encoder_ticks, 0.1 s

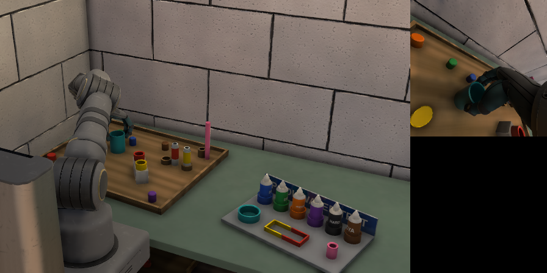R joints -18 63 33 55 -71 69 97, 598 255 921, 0 0 -100, 82 -57 0, 44, tips 13 9 104, 20 66 106, 5 67 105. Torso joints 578. Base. Camera -744 -634 1692, 82 36 -44, 41 -91 2
1838,2765,2425,2679,1241,2829,3150,44,13,9,104,20,66,106,5,67,105,578,0,0,2048

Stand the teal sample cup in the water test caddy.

1838,2765,2425,2679,1241,2829,3150,27,14,22,103,19,62,105,5,62,104,578,0,0,2048
